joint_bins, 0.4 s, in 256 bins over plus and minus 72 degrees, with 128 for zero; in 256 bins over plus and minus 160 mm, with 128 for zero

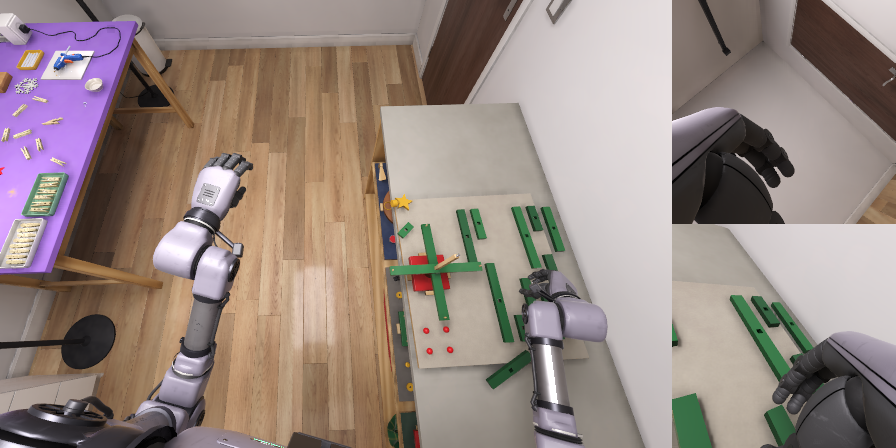R joints -7 32 93 12 -53 48, 453 -500 106, 8 11 -99, 81 -59 0, 36, tips 15 21 124, 23 73 126, 5 73 125, -11 40 66, -27 38 59. L joints -14 9 135 0 -40 0, 478 295 345, 69 8 -72, -73 12 -68, 42, tips 15 -18 124, 23 -76 125, 5 -75 125, -13 -76 122, -34 -76 109. Torso joints 645. Base. Head 13 69. Camera 214 13 882, 35 8 -93, 23 -97 0

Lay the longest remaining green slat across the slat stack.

137 130 107 119 128 154 95 128 128 128 128 128 128 128 128 128 128 128 128 128 128 128 128 128 128 128 128 128 112 128 128 128 128 128 128 128 128 128 128 128 128 128 128 128 128 128 128 128 128 128
